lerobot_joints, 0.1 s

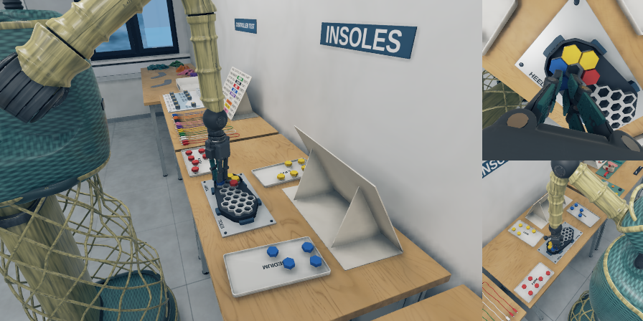R joints 128 -9 8 125 -2 -3 -14, 549 -115 76, -1 0 -100, 48 -88 -1, 13. Torso joints 807. Base. Camera 329 -1034 641, 28 84 -47, 94 -34 -4
{"j1.pos": 128.5, "j2.pos": -9.5, "j3.pos": 7.9, "j4.pos": 125.0, "j5.pos": -2.2, "j6.pos": -3.3, "j7.pos": -14.1, "grip.pos": 12, "t1.pos": 807.2, "forward.pos": 0.0, "left.pos": 0.0, "turn_left.pos": 0.0}

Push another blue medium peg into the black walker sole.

{"j1.pos": 128.5, "j2.pos": -9.5, "j3.pos": 7.9, "j4.pos": 125.1, "j5.pos": -2.2, "j6.pos": -3.3, "j7.pos": -14.1, "grip.pos": 11, "t1.pos": 807.2, "forward.pos": 0.0, "left.pos": 0.0, "turn_left.pos": 0.0}
